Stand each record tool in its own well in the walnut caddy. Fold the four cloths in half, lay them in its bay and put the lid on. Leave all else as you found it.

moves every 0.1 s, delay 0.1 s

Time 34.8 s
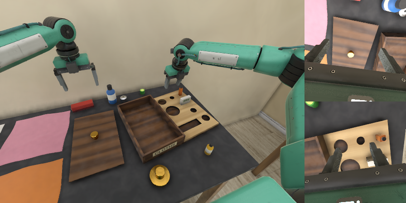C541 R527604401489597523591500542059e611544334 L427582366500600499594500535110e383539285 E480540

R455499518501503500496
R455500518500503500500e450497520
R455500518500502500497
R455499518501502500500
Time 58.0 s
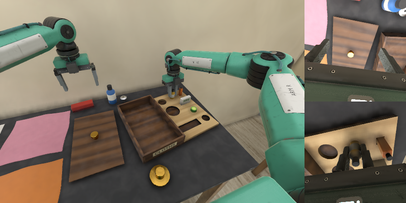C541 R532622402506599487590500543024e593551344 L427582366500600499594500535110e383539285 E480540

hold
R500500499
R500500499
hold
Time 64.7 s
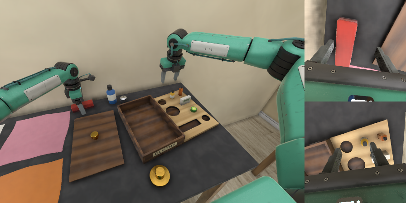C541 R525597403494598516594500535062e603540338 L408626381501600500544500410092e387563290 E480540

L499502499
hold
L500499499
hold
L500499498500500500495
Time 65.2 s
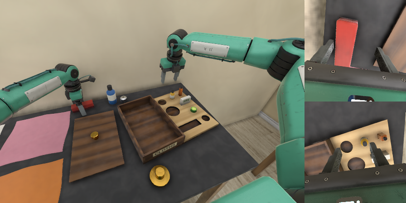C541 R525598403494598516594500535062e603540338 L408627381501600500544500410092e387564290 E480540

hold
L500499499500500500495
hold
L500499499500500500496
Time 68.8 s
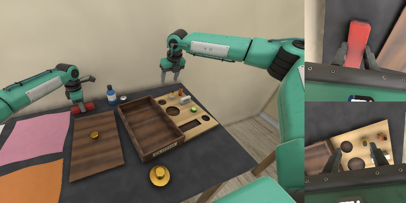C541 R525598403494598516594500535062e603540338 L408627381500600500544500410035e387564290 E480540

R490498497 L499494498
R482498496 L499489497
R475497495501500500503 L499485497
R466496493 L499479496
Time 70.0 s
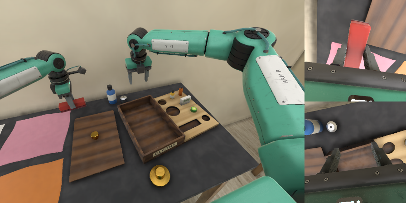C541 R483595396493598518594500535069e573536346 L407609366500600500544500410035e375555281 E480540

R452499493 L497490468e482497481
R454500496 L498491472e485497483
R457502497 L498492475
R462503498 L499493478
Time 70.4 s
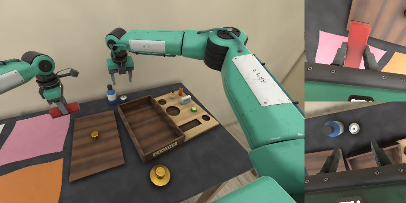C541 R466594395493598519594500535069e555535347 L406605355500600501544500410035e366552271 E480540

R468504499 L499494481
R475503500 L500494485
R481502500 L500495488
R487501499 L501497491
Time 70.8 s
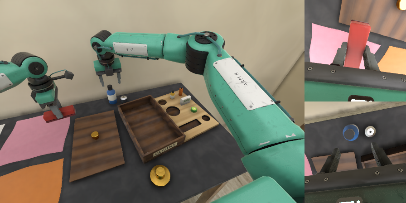C541 R450596395493598519594500535069e541538346 L405603347501600500544500410035e362552265 E480540

R492500499 L501497494
L501498497
R500499499
hold
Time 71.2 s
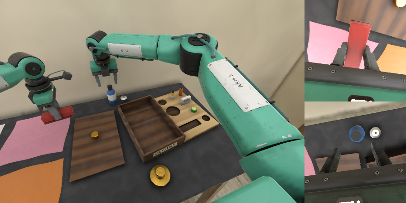C541 R447597395493598519594500535069e536539345 L405603345501600500544500410035e360552264 E480540

hold
hold
hold
R503499499 L503499500
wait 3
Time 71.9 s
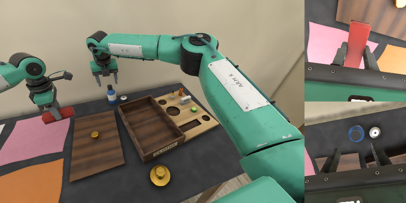C541 R447597395493598519594500535069e536539345 L405603345501600500544500410035e360552264 E480540

hold
R501502500
R501506501
R501513503
R500518505501500500497
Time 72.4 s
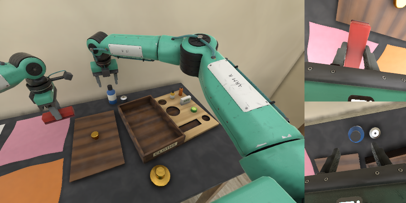C541 R447597395493598519594500535069e536539345 L405603345501600500544500410035e360552264 E480540

R500522507
R500523507
R500523507
R500522507
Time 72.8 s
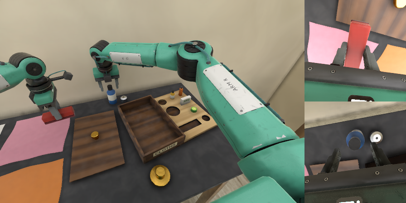C541 R447607398493598520594500535066e534544346 L405603345501600500544500410035e360552264 E480540

R500520506
R500515504500500500497
R501510503
R501505502
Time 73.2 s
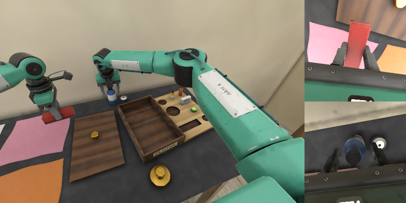C541 R446616401493598520594500535063e532550346 L405603345501600500544500410035e360552264 E480540

R502502500
hold
hold
R501499500
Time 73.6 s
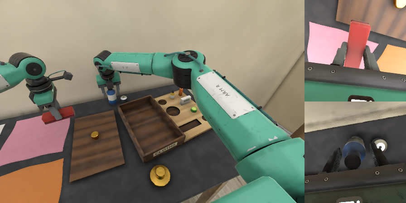C541 R446617401493598520594500535063e532551346 L405603345501600500544500410035e360552264 E480540

hold
hold
hold
R501499498500500500497
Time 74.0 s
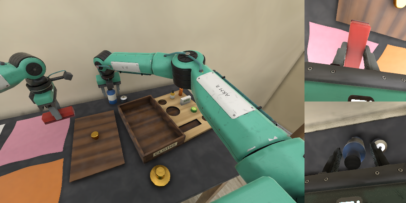C541 R446617401493598520594500535063e531551346 L405603345501600500544500410035e360552264 E480540

hold
R501499499500500500497
hold
R502499499500500500497
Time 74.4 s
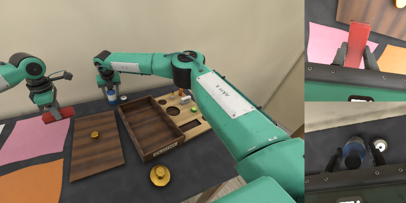C541 R446617401493598520594500535057e531551346 L405603345501600500544500410035e360552264 E480540

hold
R501499499500501500497
hold
R501499499500500500497
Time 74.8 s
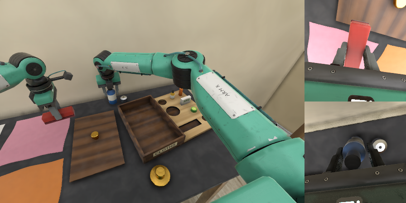C541 R446618401493598520594500534051e531551346 L405603345501600500544500410035e360552264 E480540

hold
R502498499501500501497
hold
R502499500500500500497
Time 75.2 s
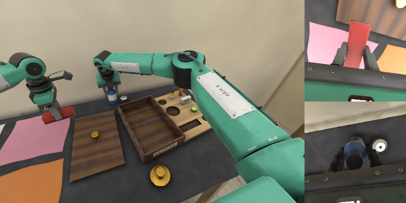C541 R446617401493598520594500534045e532551346 L405603345501600500544500410035e361552264 E480540

R501499499
R500499499500500500497
hold
R501499499500500500497
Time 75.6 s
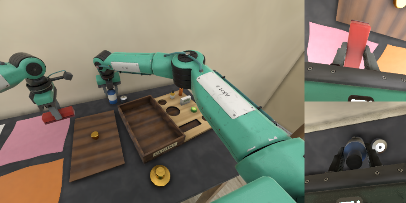C541 R446617401493598520594499534044e531551346 L405603345501600500544500410035e360552264 E480540

hold
hold
R502495499
R502490498
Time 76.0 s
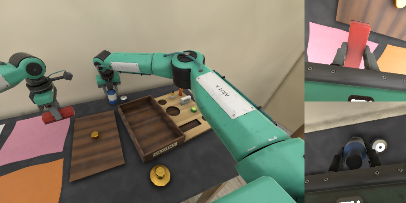C541 R446617401494598520594499534044e531551346 L405603345501600500544500410035e360552264 E480540

R502481497
R502474496 L501498499
R503464496
R505460495
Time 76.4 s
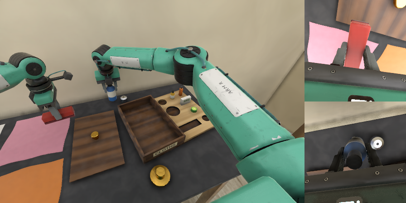C541 R447610400493598520594499534044e532548345 L405603345501600500544500410035e360552264 E480540

R511461494
R519469494500499500500
R532481496500498500500
R543492496e542492505
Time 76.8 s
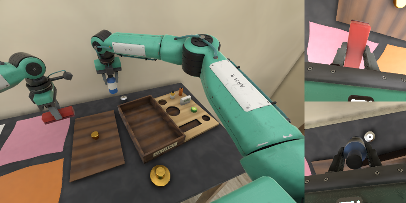C541 R451597399493598520594499535044e538539346 L405603345501600500544500410035e361552264 E480540

R549498496500498500500e548494504
R549499496e548497502
R548499496500498500500e546498500
R548499496500498500500
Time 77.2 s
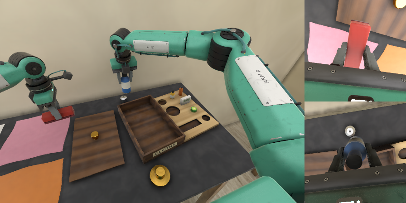C541 R471595397493598520593499537044e558536347 L405602345501600500544500410035e360552264 E480540

R548498496500498500500
R548499496499498500500
R548499496499498500500
R548499496500498500500
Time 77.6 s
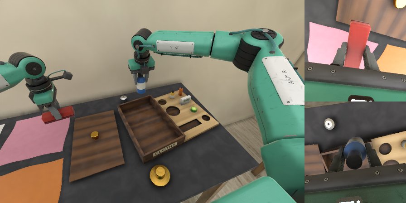C541 R491595396492598519592500540044e578536346 L405602345501600500544500410035e360552264 E480540

R547499496
R546499496500499500500
R540502496500498500500e532503488
R532507497
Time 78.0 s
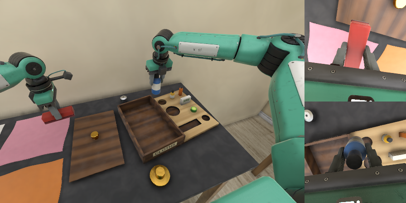C541 R510595394491598519591500542044e596538341 L405602345501600500544500410035e360552264 E480540

R520515497500499499500
R510521498
R502523499
R500521499
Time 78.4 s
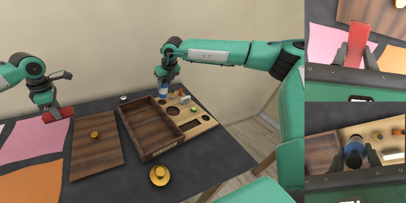C541 R518602394491598519590500544044e604540338 L405602345501600500544500410035e360552264 E480540

R500517498
R500512498
R500508499
R500505499
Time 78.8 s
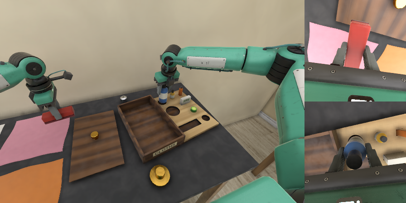C541 R518610394491598519590500544044e604544338 L405602345501600500544500410035e360552264 E480540

hold
R500499499
hold
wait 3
R498498499
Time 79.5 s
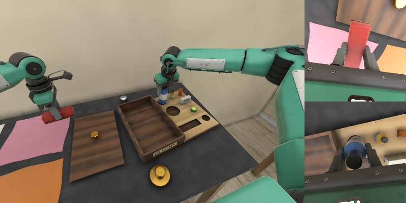C541 R518611394491598519590500544044e603544339 L405602345501600500544500410035e360552264 E480540

hold
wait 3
R500499498
R500500498
R500501498
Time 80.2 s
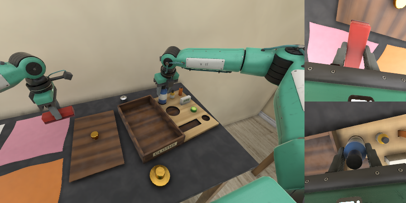C541 R517611394491598519590500544044e603544339 L405602345501600500544500410035e360552264 E480540

R501502499
R501503499
R500503499
R500503499
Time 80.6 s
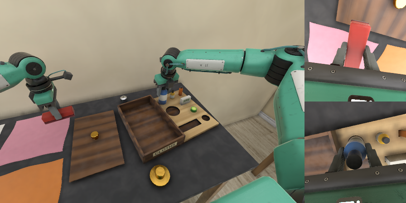C541 R517612394491598519590500544044e603545339 L405602345501600500544500410035e360552264 E480540

R500502499
R500502499
R500502499
hold
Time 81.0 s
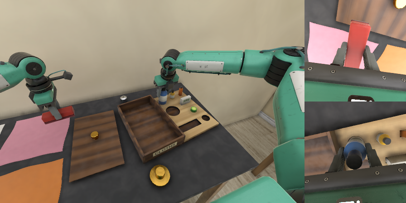C541 R517614394491598519590500544044e603546339 L405602345501600500544500410035e360552264 E480540

hold
hold
R500499499500500500514
hold
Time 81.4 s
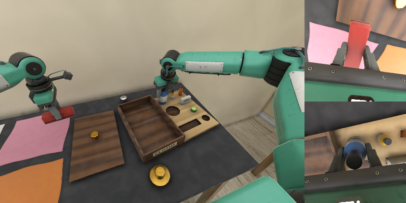C541 R517614394491598519590500544044e603546339 L405602345501600500544500410035e360552264 E480540

hold
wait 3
R500495498
R500490498
R501481498
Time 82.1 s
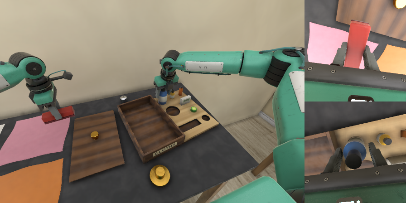C541 R517614394491598519590500544058e603546339 L405602345501600500544500410035e360552264 E480540

R501474497e500488498
R501465496e500484497
R500460496
R492464498
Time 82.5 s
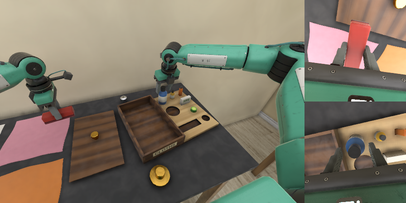C541 R518604393491598519590500544058e604541338 L405603345501600500544500410035e360552264 E480540

R482473500500501500500
R469488503499502500500
R459499506499502500500
R453505507499502499500
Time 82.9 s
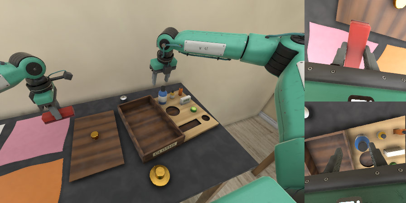C541 R511593394491598519591500542058e598537340 L405602345500600500544500410035e360552264 E480540

R452506507499503500500e450500515
R453506506500503500500e450500512
R454506506500502500500e450503510
R453506506500502500500e449506508
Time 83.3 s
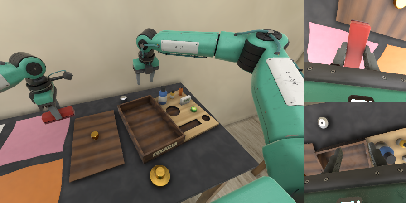C541 R491596397493598517592500539058e579536345 L405602345501600500544500410035e360552264 E480540

R454506507499502500500e447507506
R455506507499502500500
R458509506500502500500
R469517505500502501500
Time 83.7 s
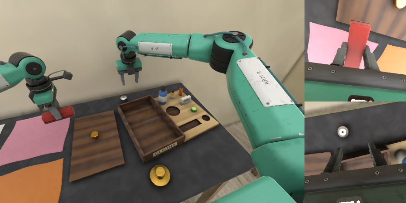C541 R472599400494599516593500536058e558538348 L405602345501600500544500410035e360552264 E480540

R481526504
R493531504
R498533502501500500500
R500531502
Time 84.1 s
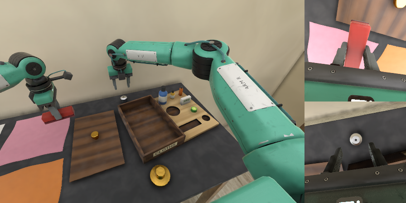C541 R462609402494599516594500535058e547545348 L405603345501600500544500410035e360552264 E480540

R500528501
R500524501
R501520501
R501515501
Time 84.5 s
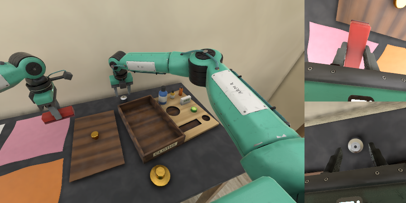C541 R462621403494598516594500534058e545551349 L405602345501600500544500410035e360552264 E480540

R501511500
R500507499
R500505499
hold
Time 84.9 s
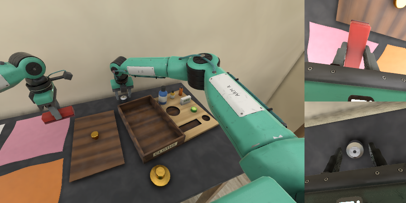C541 R462626404494598516594500534058e545554349 L405602345501600500544500410035e360552264 E480540

R501500499
hold
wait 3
R502499499
hold
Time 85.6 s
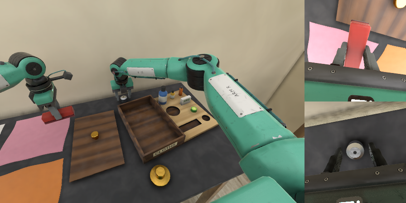C541 R462627404494598516594500534058e544555349 L405602345501600500544500410035e360552264 E480540

hold
hold
R500499499500500500496
R499500499
R499500499500500500496
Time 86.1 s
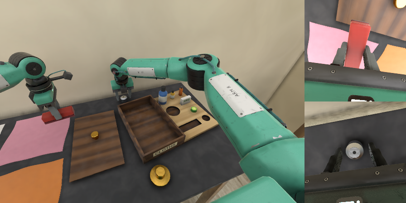C541 R462627404494598516594500534058e545555349 L405602345501600500544500410035e360552264 E480540

hold
R501499500500500500496
hold
hold
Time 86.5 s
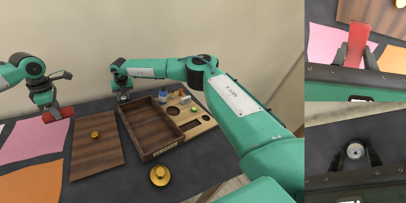C541 R461628404494598516594500535046e544555349 L405602345501600500544500410035e360552264 E480540

R501499499500500500496
hold
R501499499500500500496
hold
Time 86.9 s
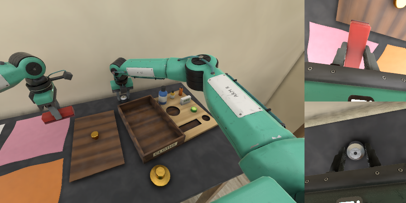C541 R461628404494599516594500535042e544555349 L405602345501600500544500410035e360552264 E480540

R501499499500500500496
hold
R501499499500500501496
hold
R501499499500500500505
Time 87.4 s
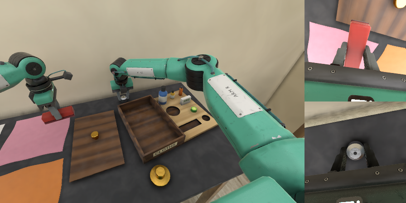C541 R461628404494599516594500535037e544555349 L405602345501600500544500410035e360552264 E480540

hold
hold
hold
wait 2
R502494499
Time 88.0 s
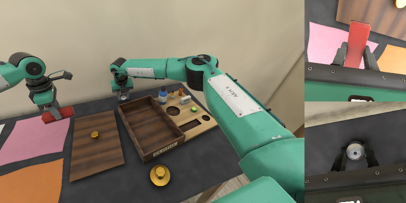C541 R461628404494599516594500535037e544555349 L405602345501600500544500410035e360552264 E480540

R502489498
R502480498
R502473496
R503464496
